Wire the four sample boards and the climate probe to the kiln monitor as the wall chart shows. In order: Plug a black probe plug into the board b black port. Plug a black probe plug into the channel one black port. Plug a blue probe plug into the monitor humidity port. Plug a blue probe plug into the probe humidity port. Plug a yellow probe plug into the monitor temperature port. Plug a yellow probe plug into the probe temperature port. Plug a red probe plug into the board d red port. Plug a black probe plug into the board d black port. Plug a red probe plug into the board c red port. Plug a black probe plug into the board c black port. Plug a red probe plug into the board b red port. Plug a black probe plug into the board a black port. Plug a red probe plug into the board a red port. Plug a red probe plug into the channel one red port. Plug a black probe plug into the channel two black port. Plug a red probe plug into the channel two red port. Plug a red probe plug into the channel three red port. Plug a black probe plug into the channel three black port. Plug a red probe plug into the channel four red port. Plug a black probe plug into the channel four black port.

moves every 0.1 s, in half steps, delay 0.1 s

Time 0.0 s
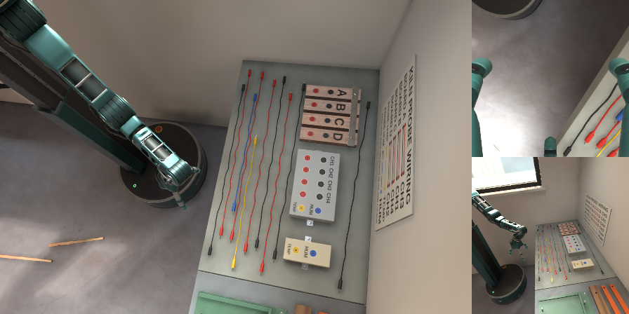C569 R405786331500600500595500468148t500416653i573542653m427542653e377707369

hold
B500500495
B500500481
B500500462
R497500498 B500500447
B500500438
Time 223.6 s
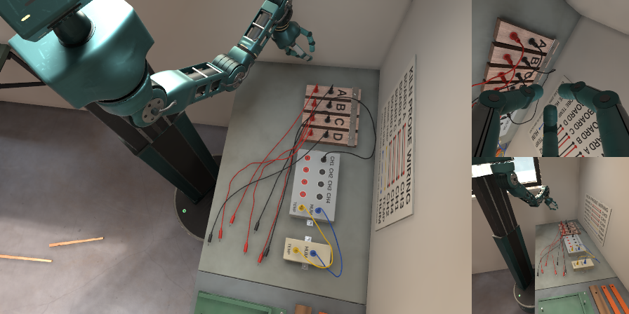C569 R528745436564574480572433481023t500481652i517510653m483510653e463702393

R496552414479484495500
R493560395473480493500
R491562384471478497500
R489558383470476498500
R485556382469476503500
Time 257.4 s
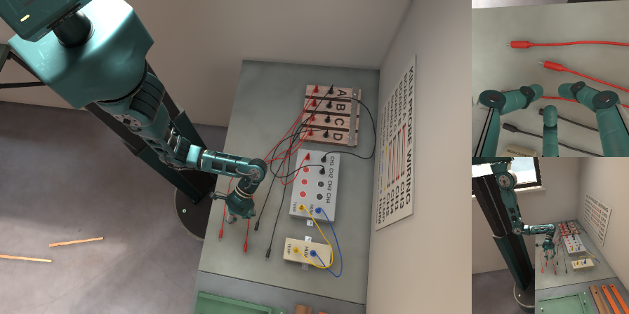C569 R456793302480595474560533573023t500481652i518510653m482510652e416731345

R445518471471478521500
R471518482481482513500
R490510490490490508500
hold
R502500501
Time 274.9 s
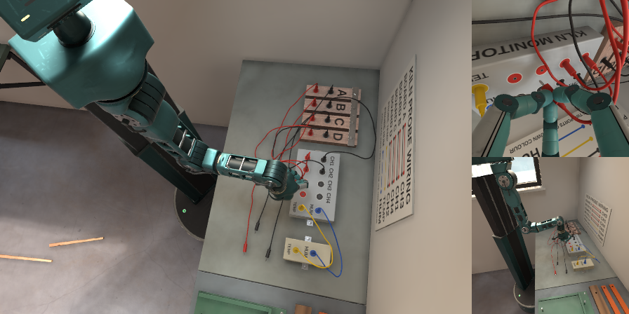C569 R516782330553576537551436558003t500495650i510506651m490506651e432731340

R508524503526510491500
R499516502512506496500
hold
R499502502
hold
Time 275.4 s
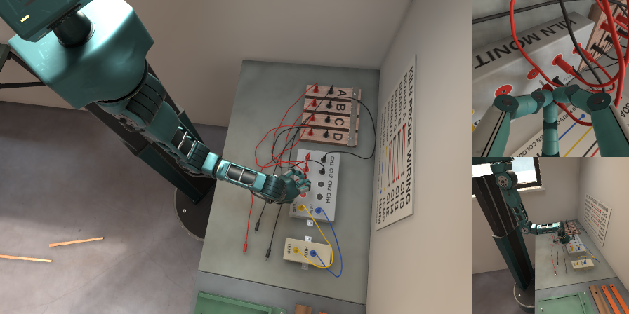C569 R519785331560566545549425544003t500495650i510506651m490506651e432731339

hold
R500506500499500502500
R500512500497500505500
R500514500
R500514500
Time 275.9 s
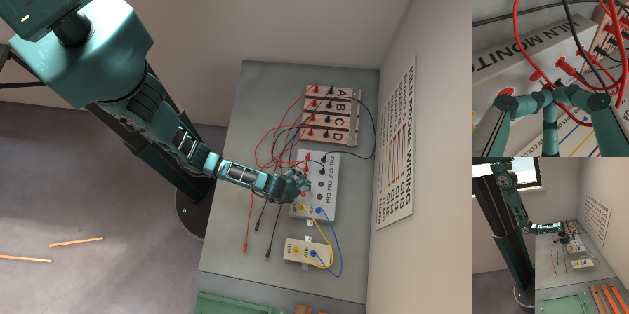C569 R519787331559568544551427545003t500495650i510506651m490506651e433731339

R500516500
R498516499
R498510499
hold
hold
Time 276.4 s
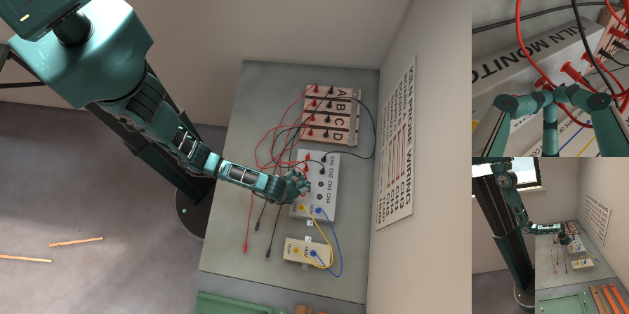C569 R519790331559568544551426545003t500495650i511506651m490506651e433731339

R500514500
R500522500
R497524500
R496524499t500504498
Rt500506497
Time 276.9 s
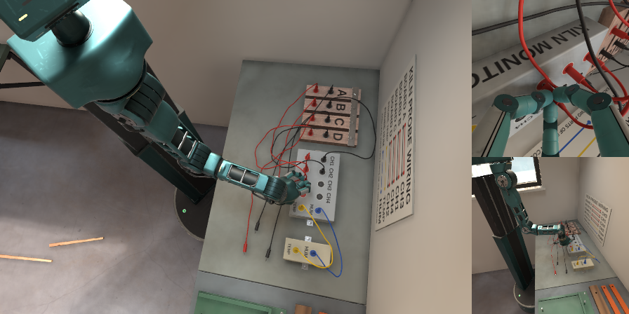C569 R519792331560567544550426545002t500495650i511506651m490506651e433731339

Rt500509496
Rt500510494
Rt500511493
Rt500512492
hold
Rt500488503i482489489m518490489
R500506500t500480503i508504502m491505502
R497502500t500483503i509505502m490506503
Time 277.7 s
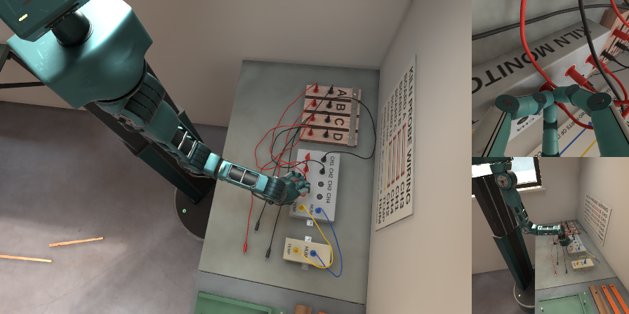C569 R519793331560567544550426545002t500495650i511506651m490506651e433731339

R502500501t500493501i510506503m489506503
R500500500i506504502m494503502
Rt500496502i501500500m500500499
R497500500t500495502i498499499m502499499
R495494497m502499499
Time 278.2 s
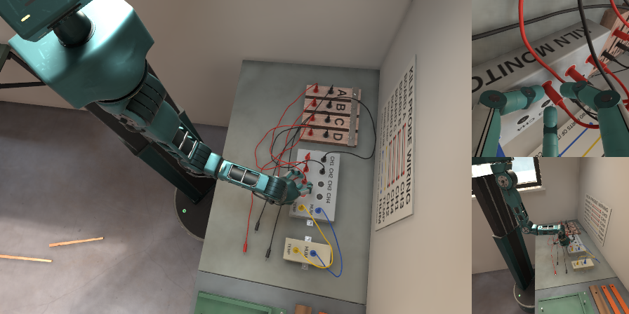C569 R518792331559568544551427545025t500482651i519511653m481511653e433731339

R490486493
R484474489t500497501
R477464484t500501500
R470452477t500502499
R467450474499498502500
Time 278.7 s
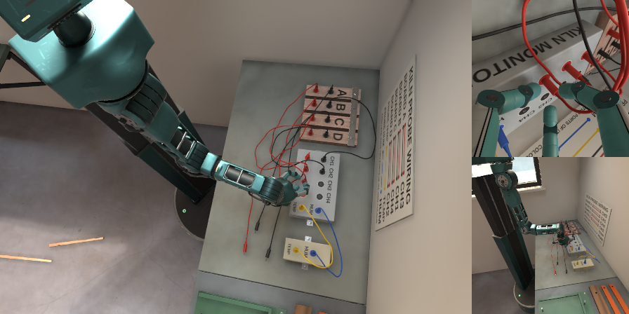C569 R515787328559568544551427545026t500478653i518510652m482510652e431731339

R477468484488494511500
R490492493475488519500
R490510493464486526500
R481520489458488532500
R473524486456488535500
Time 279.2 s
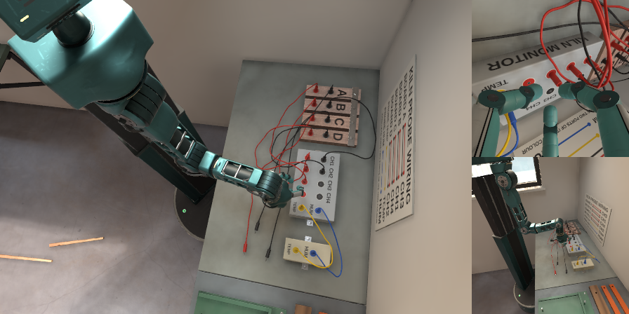C569 R509781324546581535556442560024t500480652i518510652m482510652e431731340

R467526481456490535500
R461528480456492535500
R459526479457490533500
R459524479455490532500
R457524477455490532500
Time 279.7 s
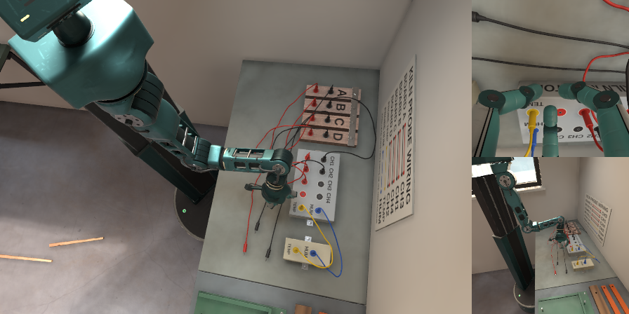C569 R498789318515599500560491580024t500480652i518510652m482510652e435731341

R456524476455488532500
R454522475455486532500
R454522475455484532500
R457520475455484532500
R460520477457480531500
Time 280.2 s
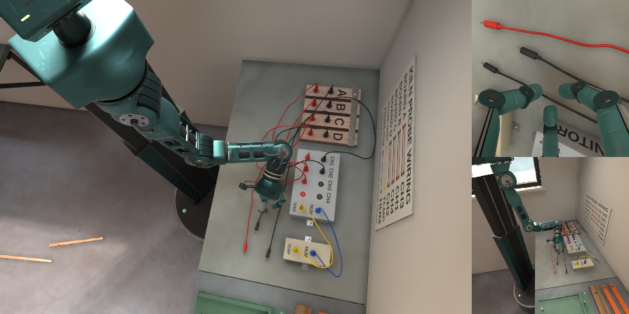C569 R485795310488590459545542579024t500480652i518510652m482510652e437731344

R466518479462476527500
R477514484471478521500
R488510489481482513500
R496506495491490506500
hold
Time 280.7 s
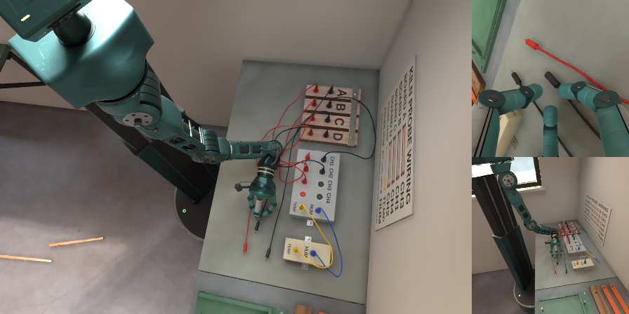C569 R478798304482569430518572567024t500480652i518510652m482510652e441730347

hold
hold
R495506487497496500500
R491512474494490501500
R489520470493488503500
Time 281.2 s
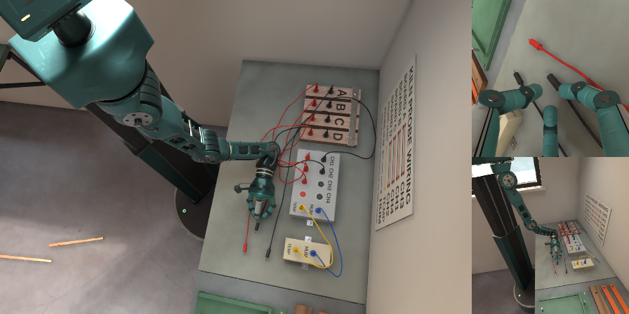C569 R477799302484567428515574565024t500480652i518510652m482510652e441730347

R491528471494488501500
R495532479497492500500
R499528492
R501516498
R500506500500500500500
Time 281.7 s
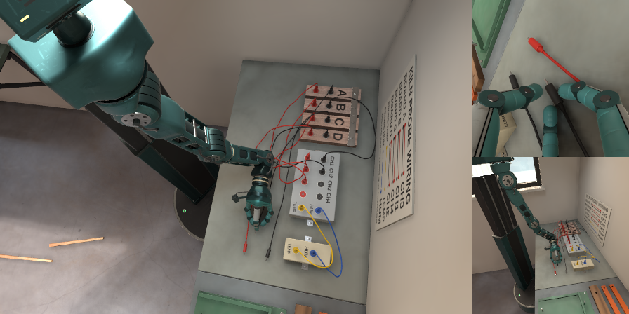C569 R476806296488564424510577563023t500480652i517510652m483510652e446728346

hold
hold
Rt500508500i491495500m509495500
Rt500512500i483490491m516491493
Ri486492492m513492494
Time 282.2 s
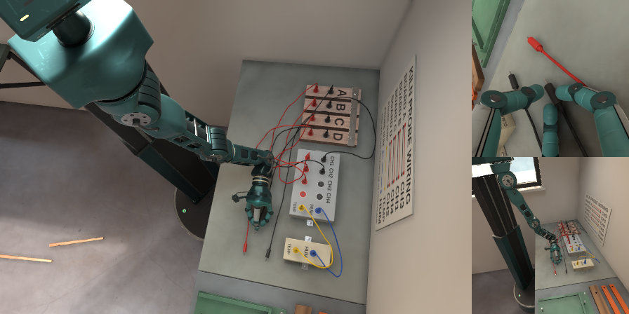C569 R476806297488564424510577563014t500484652i513507652m487508652e448728347

Ri489495493m510496495
Ri490495494m509496495
Ri490495494m509497495
Rm509497495
hold
hold
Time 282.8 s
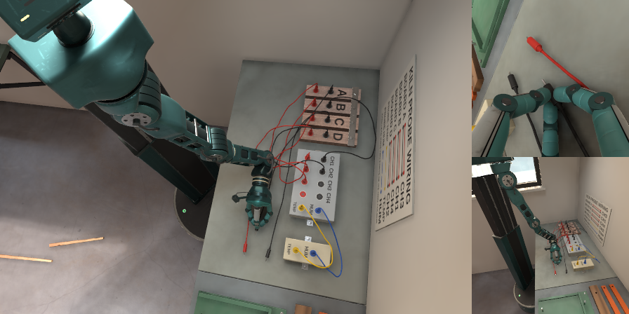C569 R475807296488564424510577564008t500491652i512507651m488507651e448728347

Rt500512494i488493494m513493493
Rt500523485i474485481m527485480
Rt500529477i464479466m537479466
Rt500524481
Rt500523482i465480467m534480468
Rt500521483
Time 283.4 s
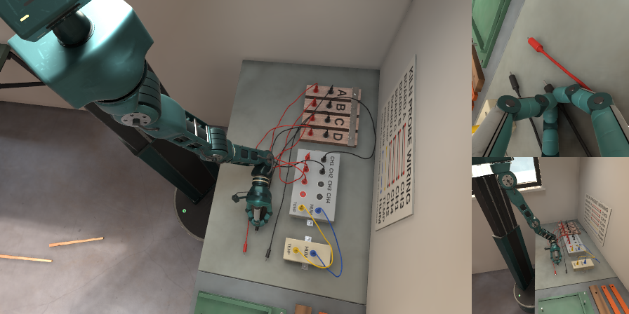C569 R475806296488564424510577563000t500501647i511506651m490506650e448728347

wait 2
Rt500495503
Rt500492505
Rt500493504
Rt500498501
Rt500502499
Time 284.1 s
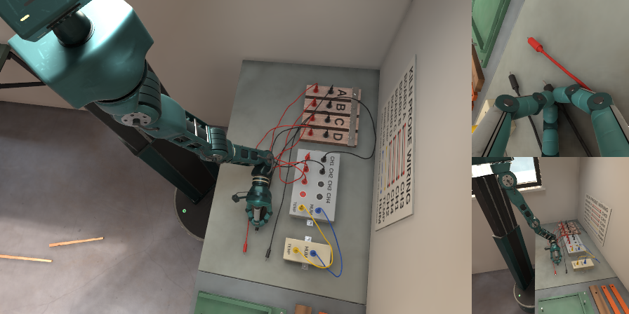C569 R476806296488564424510577563002t500496650i511506651m490506650e448728347

hold
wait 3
R500488500
R500474500500502500500
R504468498503514500500
R510470497509530501500
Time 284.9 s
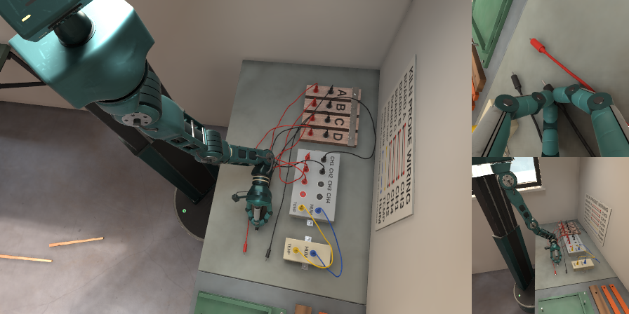C569 R476804297488564425510576564002t500496650i511506651m490506650e442729346

R522470496517540500500
R535468495526546498500
R548466494533544494500
R556464493538538485500
R559460502538528473500
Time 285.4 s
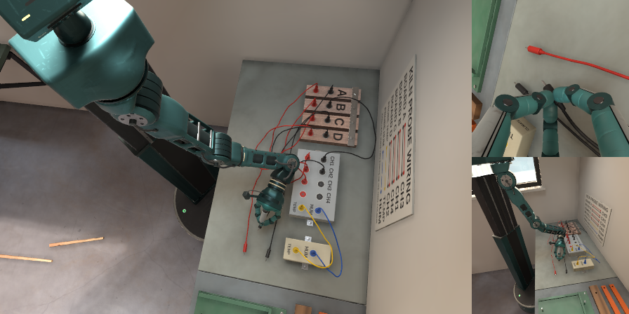C569 R482796296465578447535563569002t500496650i511506651m490506650e453726342

R558456514535516464500
R553450529533504457500
R543446543529496452500
R537442552526492450500
R535442558526490450500
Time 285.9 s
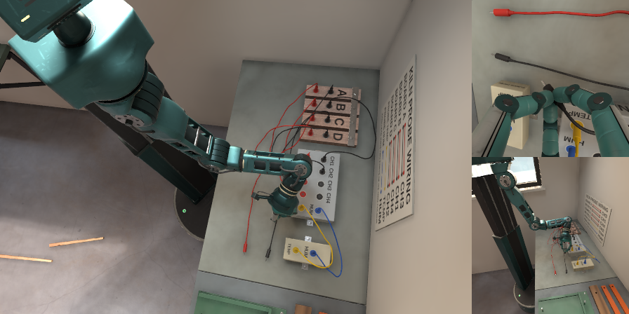C569 R498784303491598480558521579002t500496650i511506651m490506650e448728339

R542450561530492450500
R555462561533496452500
R573480553537504458500
R584500547542512464500
R588518535542522471500
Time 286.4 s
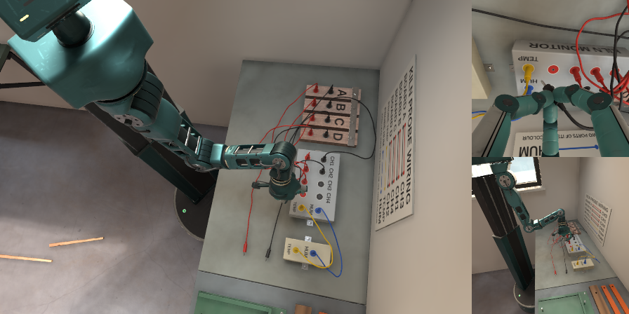C569 R512772320535593508554472580002t500496650i511506651m490506650e439730340

R579532526540530477500
R562546519540538481500
R543552515536542486500
R522546510526536491500
R508534506515526496500
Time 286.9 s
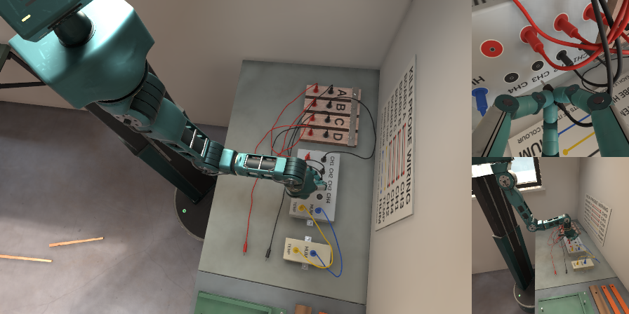C569 R532781328559577526563436545002t500496650i511506651m490506650e445729337

R500520503
hold
R498502499500500500500
hold
hold
